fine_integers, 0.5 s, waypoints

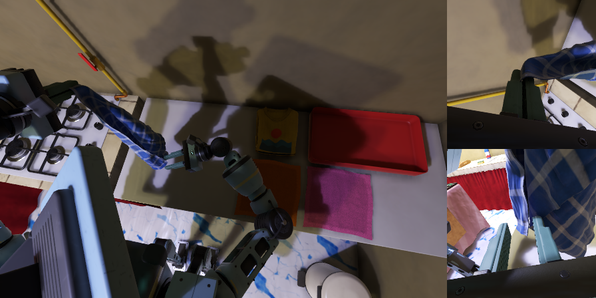R 454 -37 203, -34 93 -17, 94 34 -1, 29. L 495 52 575, 82 0 -58, -58 0 -82, 2. Base. Camera 280 -347 898, 33 16 -93, 16 -98 -11
45391,-3700,20306,-10539,-14930,-8796,2886,49542,5170,57511,-16461,16459,-8570,195,0,0,0

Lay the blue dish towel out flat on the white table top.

45032,-2688,20053,-10543,-14935,-8791,2886,49534,5168,57521,-16452,16463,-8572,295,2,-19,0
